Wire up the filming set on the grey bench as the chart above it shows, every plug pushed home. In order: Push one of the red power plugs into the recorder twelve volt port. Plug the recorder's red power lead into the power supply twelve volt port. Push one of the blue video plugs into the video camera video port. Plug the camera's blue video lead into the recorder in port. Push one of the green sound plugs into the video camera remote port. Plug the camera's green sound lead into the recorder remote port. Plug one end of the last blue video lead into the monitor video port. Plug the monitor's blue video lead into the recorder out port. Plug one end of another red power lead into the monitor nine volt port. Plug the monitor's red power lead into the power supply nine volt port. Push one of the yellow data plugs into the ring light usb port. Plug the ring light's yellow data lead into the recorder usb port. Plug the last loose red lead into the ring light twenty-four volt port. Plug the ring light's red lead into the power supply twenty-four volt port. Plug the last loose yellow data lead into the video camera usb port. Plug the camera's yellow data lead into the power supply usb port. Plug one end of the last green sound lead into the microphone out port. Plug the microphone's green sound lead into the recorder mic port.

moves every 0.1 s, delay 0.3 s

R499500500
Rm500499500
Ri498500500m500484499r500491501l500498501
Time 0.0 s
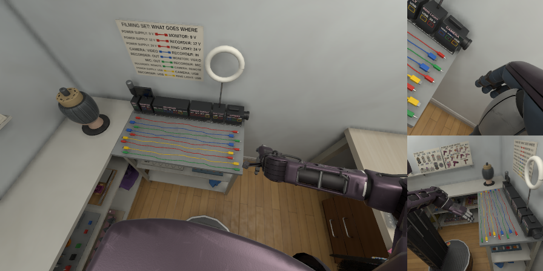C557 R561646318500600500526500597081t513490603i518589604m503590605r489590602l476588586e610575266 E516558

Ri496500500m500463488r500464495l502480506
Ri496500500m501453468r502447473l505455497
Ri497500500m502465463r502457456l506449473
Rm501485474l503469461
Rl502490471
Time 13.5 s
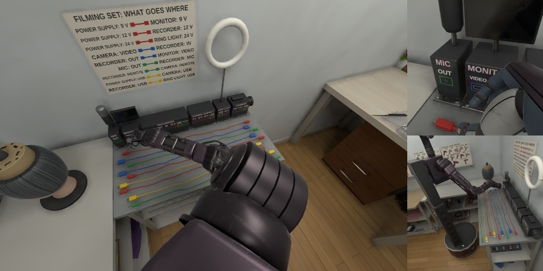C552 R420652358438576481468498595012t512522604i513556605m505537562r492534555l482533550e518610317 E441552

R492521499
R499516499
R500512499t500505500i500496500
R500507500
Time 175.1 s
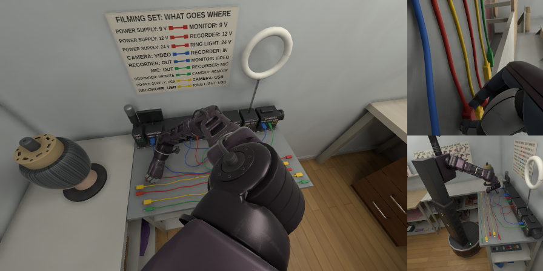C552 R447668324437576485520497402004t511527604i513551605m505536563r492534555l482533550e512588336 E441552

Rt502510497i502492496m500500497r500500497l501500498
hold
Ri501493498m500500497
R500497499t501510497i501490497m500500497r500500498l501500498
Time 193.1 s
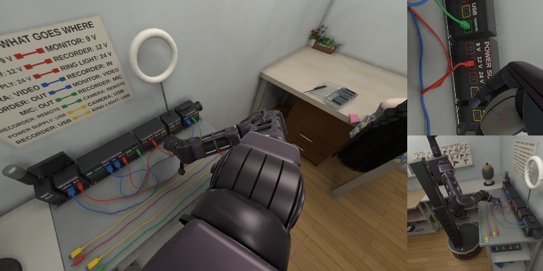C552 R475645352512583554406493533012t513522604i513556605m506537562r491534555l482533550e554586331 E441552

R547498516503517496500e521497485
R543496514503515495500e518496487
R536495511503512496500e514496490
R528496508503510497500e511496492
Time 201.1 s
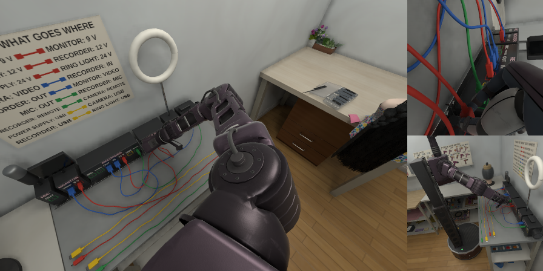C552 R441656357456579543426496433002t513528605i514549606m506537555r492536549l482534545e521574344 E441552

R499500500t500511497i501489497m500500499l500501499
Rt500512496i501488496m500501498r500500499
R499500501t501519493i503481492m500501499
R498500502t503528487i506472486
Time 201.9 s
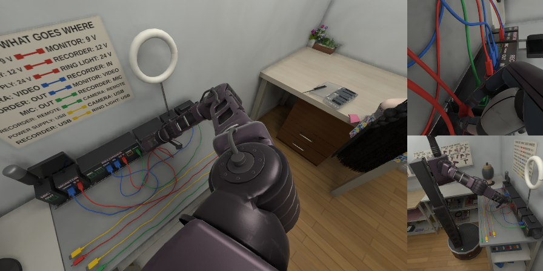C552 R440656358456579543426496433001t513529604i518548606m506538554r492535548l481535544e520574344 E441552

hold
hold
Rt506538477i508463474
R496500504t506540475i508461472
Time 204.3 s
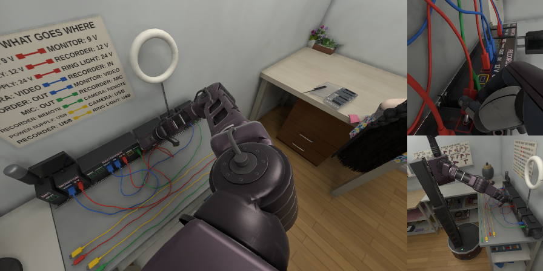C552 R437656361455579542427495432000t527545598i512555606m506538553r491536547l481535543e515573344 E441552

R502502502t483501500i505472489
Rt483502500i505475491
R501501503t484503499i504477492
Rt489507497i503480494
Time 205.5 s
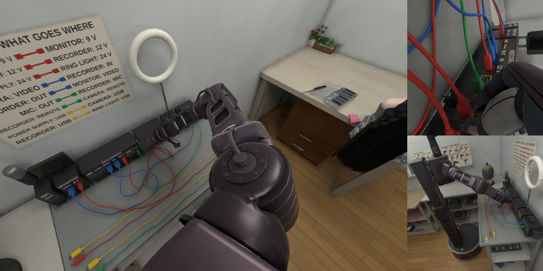C552 R438656360456579543426496433002t511528605i513549606m506538552r491536547l481535543e517574344 E441552

Rm500499503r500499503l501499502
Rm500499503
Rl501499502
hold
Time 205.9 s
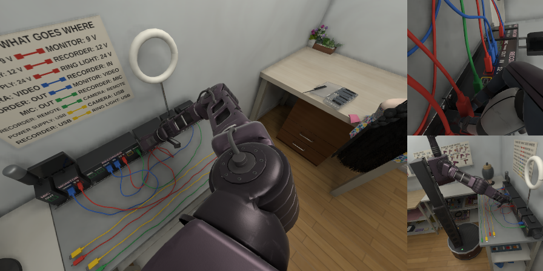C552 R438656359456579543426496433003t513528605i513550606m505538553r491536547l481535543e518574344 E441552

hold
hold
R501499499
hold
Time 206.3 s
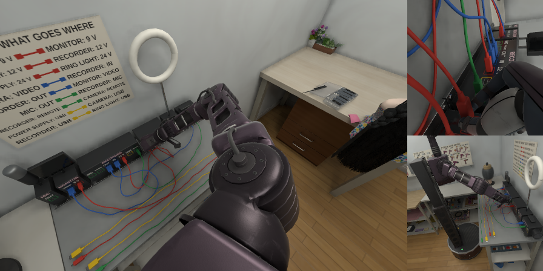C552 R438656359456579543426496433002t513528605i513550606m505537556r491535550l482534546e518574344 E441552

R501499498
hold
hold
hold
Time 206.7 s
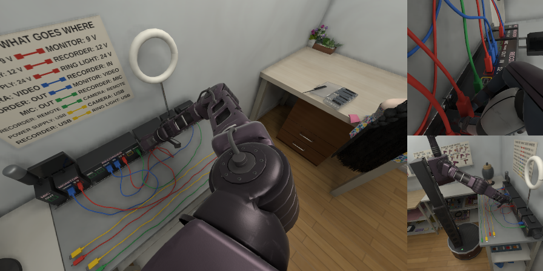C552 R439656359456579543426496433002t513528605i513550606m505537556r491535550l482533546e518574344 E441552

R500499500500498500500t502508498m500500501r500500501
R499499501500497500500
R498499502500497500500
R498499502
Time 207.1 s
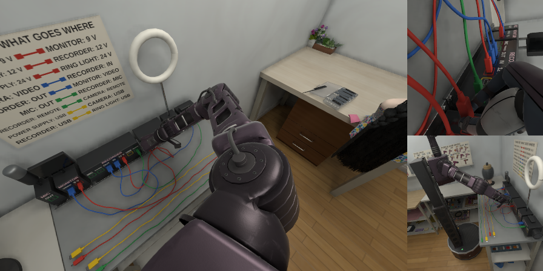C552 R439656359456579543426496432002t513528605i513550606m505537556r491535550l482533546e518574344 E441552

R498500501
R498499502
R498499503500499500500
R498499503t501509497i501492498m500500499r500500499l500501499
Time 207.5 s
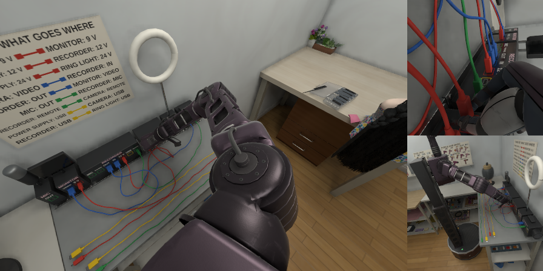C552 R438656360455579541429495430002t514529605i513550606m505537557r491535551l482533546e516573344 E441552

Rt501511497i501491498m500501498r500500498
R498500502t501512496i501490497l500501498
Rt501513495i502488496m500500498r500501498
Rt501513495i502487496m500500498r500501498
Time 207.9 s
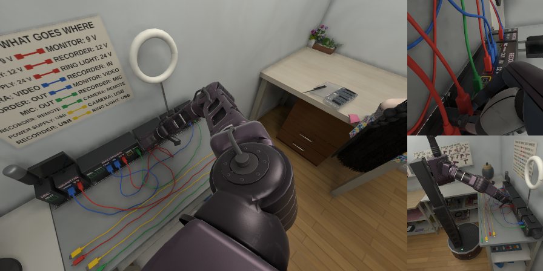C552 R437656361454579540430495429001t516530604i513551606m505537556r491535550l482534545e514573344 E441552

Rl500500499
Rt500511496i502486496
hold
hold
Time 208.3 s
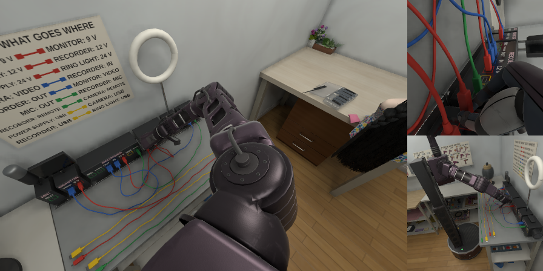C552 R437656361454579540430495429000t519533604i513552607m505537554r491536548l482535544e514573344 E441552

R500500500500498500500
R501500501500497499500
R501500501500496499500t499512496l500501500
R500499501500496499500
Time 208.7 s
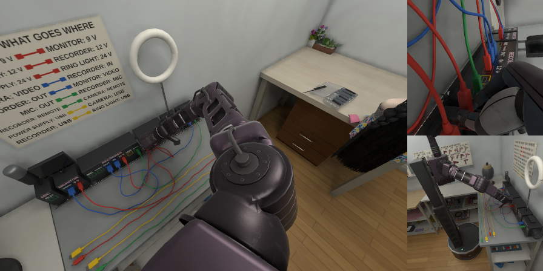C552 R437656361454579540430495429000t519533603i513552607m505537553r491536547l482535543e514573344 E441552

R500499501500496499500
R500500502500496500500
R500500502500496500500
R500500502500496499500
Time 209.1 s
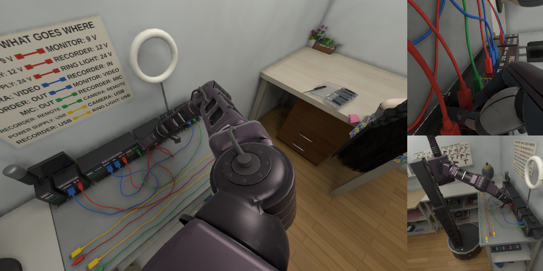C552 R437656361452580537434496425000t519534604i513553607m505537553r491536547l481535543e512572344 E441552

R500500501499496499500
R500500501499496500500
R500500501500497500500
hold
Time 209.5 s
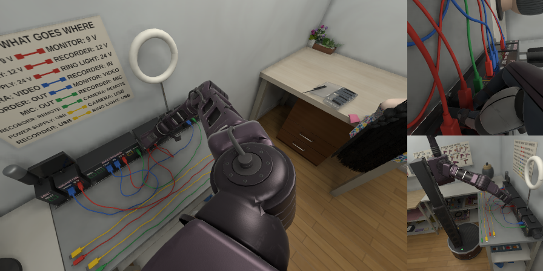C552 R437656362451580534439496421000t520534603i512553607m505537553r491536547l481535543e510572344 E441552

hold
R500500499500503500500
R501500498500505500500
R501500497500505500500
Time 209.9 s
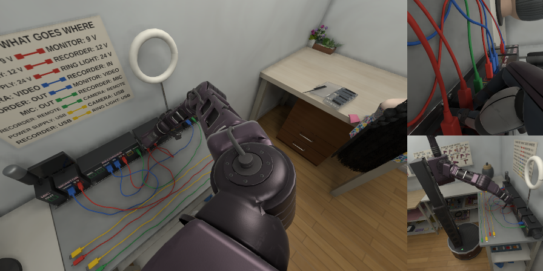C552 R437656362450581531442495419000t520534603i512553607m505537553r491536547l481535543e509572343 E441552

R501500497501505500500t496506498i502487497
R501500497500505500500t495502499i501489497l501499500
R501500496500505500500t496503499i502489497m500500501r500499501l501499501
Rm500500502r500499502
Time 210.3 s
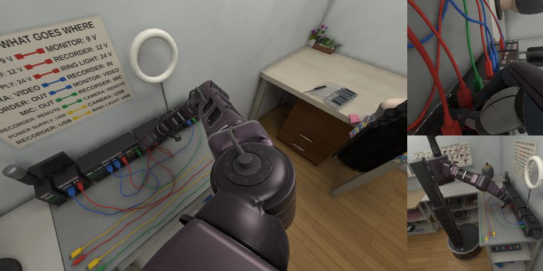C552 R438656361451580534437495422000t519534604i512553607m505537553r491536547l481535543e511572344 E441552

Rl500499502
hold
hold
hold
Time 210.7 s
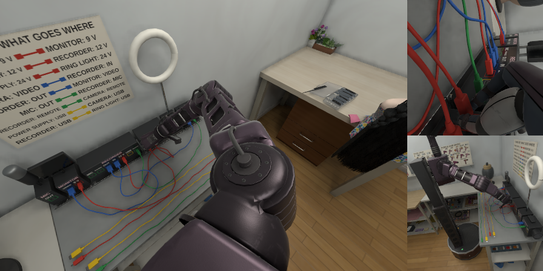C552 R438656360454580537433495426002t516530605i513551607m505537555r492535549l482534544e513572344 E441552

hold
R499499499
hold
hold
hold
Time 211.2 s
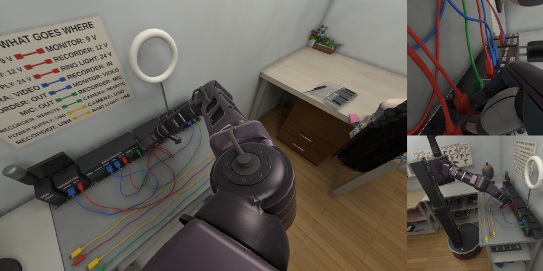C552 R438656360454580537433495426002t515529605i513550607m505537555r492535549l482534545e513572344 E441552

R499499499498500498500
R499499499497500497500
R498498499496500497500
R499498500496500497500m500500501
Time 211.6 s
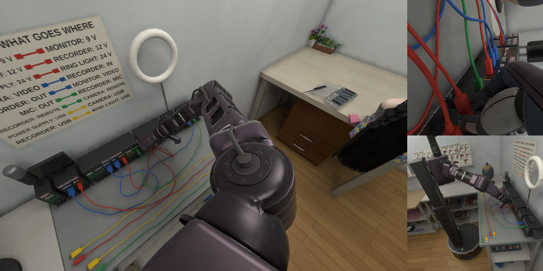C552 R438656360454581537433495426002t516529605i513550607m505537555r492535549l482534545e513572344 E441552

R499499501
R499499500499499499500
R499499501
R498499501500498500500t500509497i501491497
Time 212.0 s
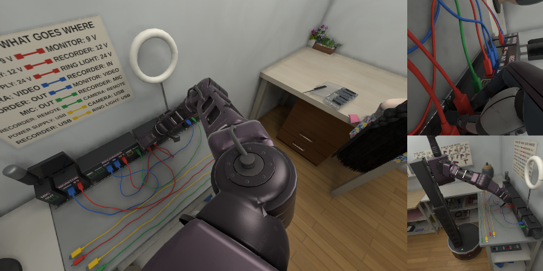C552 R438656360457585532433494426002t516529605i513550607m505537556r492535549l482534545e510570344 E441552

Rt500511496m500500499l501501499
R498500501501498500500t500512496i501490497m500500498r500500499
Rt501513495i502489497r500501498
Rt500514495i502488496m500500498l500501499
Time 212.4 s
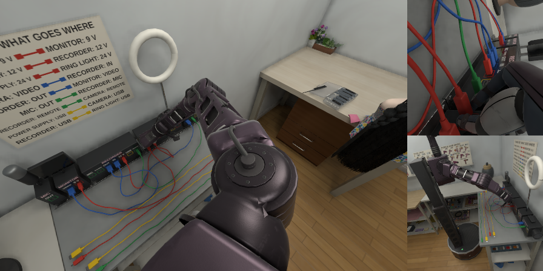C552 R437656361457585531434494425002t517529605i513550606m505537556r492535549l482534545e508570344 E441552

Ri502487496
Rl500500499
R500499500m500500499r500500499
R501499498t498511496i502487496
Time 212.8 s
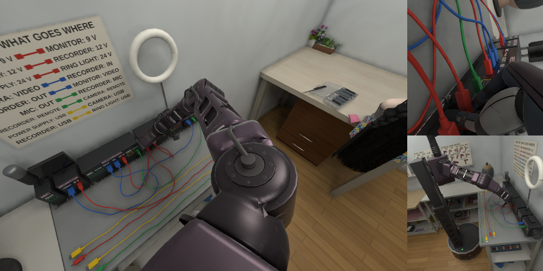C552 R437656361457585531435494424000t519532604i513551607m505538554r492536548l482535544e507570344 E441552

R504500495
R506500492t498508497i502489497
R507500490t496504499i501491498m500500501r500500501
R507499490t496503499m500500502r500499502l500499502
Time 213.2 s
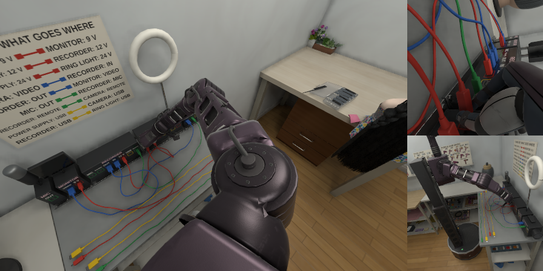C552 R437656361457585531435495424000t519532604i513551607m506538553r492536547l482535543e508570344 E441552

R507499490t497504499m500499503
R507499490r500499502
R507500490m500500502l501500501
R505500492
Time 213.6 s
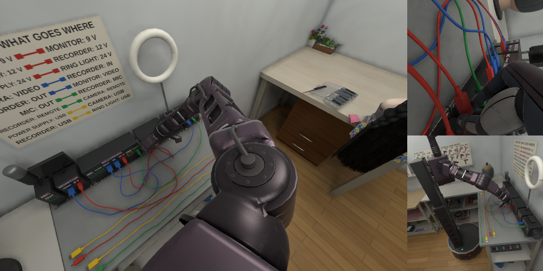C552 R440656357457585531435495424002t515529605i513551607m506537554r492535548l482534544e511569344 E441552

hold
hold
hold
R504493494500505500500
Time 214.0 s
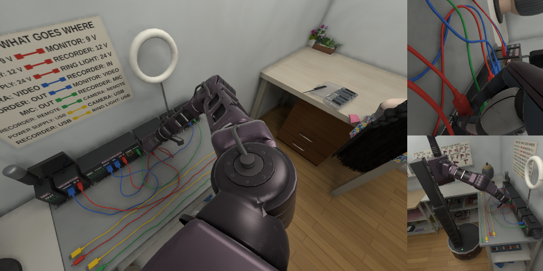C552 R443656354457585531435495424002t515529605i513550607m506537556r492535550l482534545e515569345 E441552

R509485488501510500500
R515478483501514500500
R519476481501516500500
R524479487502518499500
R529485495502519499500
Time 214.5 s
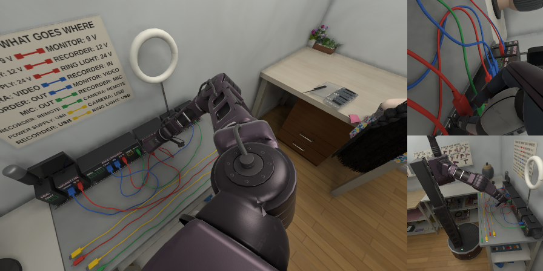C552 R445654352459585534430495429002t515529605i513550607m506537557r492535550l482534545e521567346 E441552

R533490503502519500500
R536494507502519500500t501508498l500500501
R537497509503519500500t501509497i501492497
R537499509503519500500t502510497i502491497m500500499l500500499
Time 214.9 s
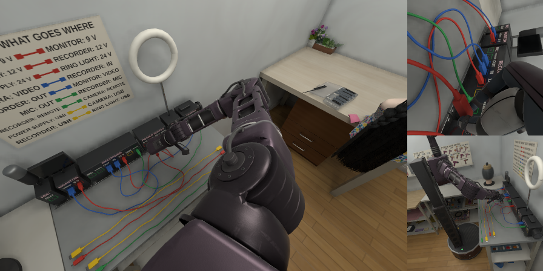C552 R455645348471584545414497449002t514529605i513550607m506537557r492535550l482534545e540569344 E441552

R537499509502519500500t502511496m500500498r500501499
R537499509502519500500t502512496i502490497r500501498
R537499509502519500500t501511497m500500498l500501499
R537499509502519500500m500500498r500501498l500501499
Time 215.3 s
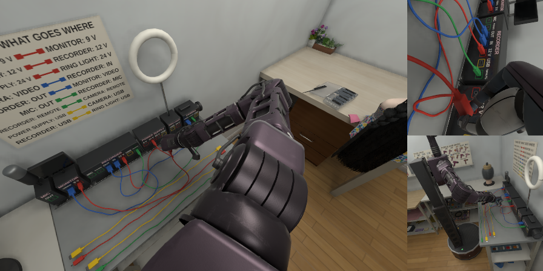C552 R471644352484583554403499474002t515529605i513550606m506537556r492535550l482534546e553567340 E441552

R538499509502519499500l500501499
R538499510502519499500
R537500510502519499500
R536502510502519499500
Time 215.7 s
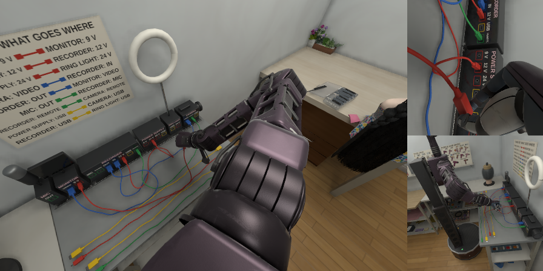C552 R487643357499581559400498501001t516530605i514550607m506537554r492536548l482535544e557559340 E441552

R533507511502519499500
R528512512502519499500
R522520513502519499500
R517525513502518499500
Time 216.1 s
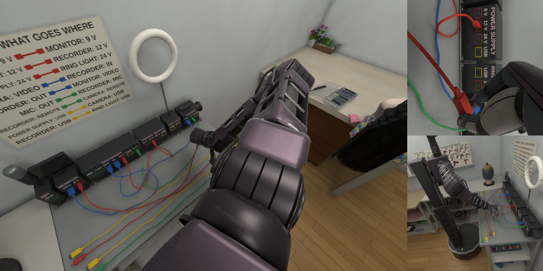C552 R501643361514580559403498525001t516530605i514550607m506537553r492536547l482535543e558554340 E441552

R514527513502517499500
R512527512501516499500e494528496
R507524508501512500500
R501521503501508500500
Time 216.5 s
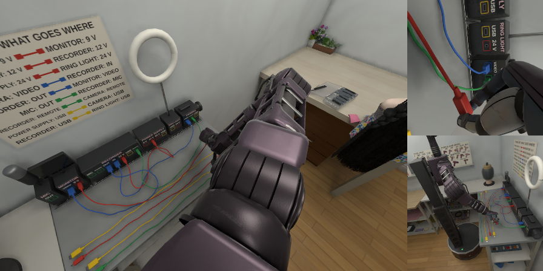C552 R514651367532578554415498553001t516530605i514550607m506537553r492536547l482535543e558561339 E441552

R498516498
R495510496501502500500t500507497i501491497
R494508494t499505498i501492498m500500501r500499501l500499501
R494508494500500500500m500500502r500499502
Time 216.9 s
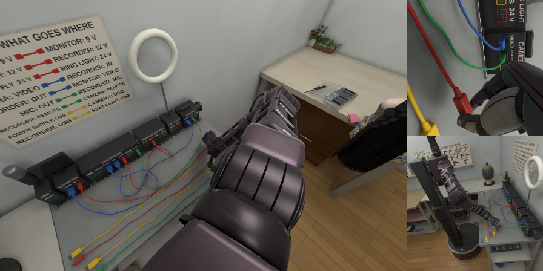C552 R518661371542577548426497568001t516530605i514550607m506537553r492536547l482535543e556572337 E441552

R494508495t499506498m500500503r500499502l501499502
R494507495t499505499i500494499m500500502
R496504496t500502500i500498500m500500499r500500499l500501500
Rt501499500i500501500m500500498l500500499
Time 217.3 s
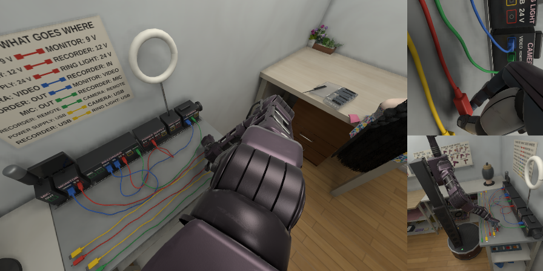C552 R516666369543577548428497569002t516529605i514550607m506537554r492535548l482534544e555577335 E441552

Rt501497500i500503499
Rt502495500i500505499l500500499
Rt500491500i499508499m500499503r500500502l500500501
Rt500490500i500505499m500498504l500500503
